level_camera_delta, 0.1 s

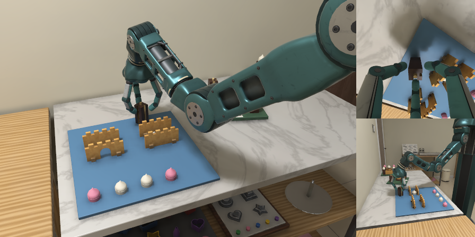R -115 443 806, 0 100 0, 36 0 -93, 45, tips 0 -30 152, 27 15 152, -27 16 152. Base. Camera 514, 0 52 85, 100 0 0

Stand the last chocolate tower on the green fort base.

R500500500500500500494t500504500i496497500m504498500 B500500500
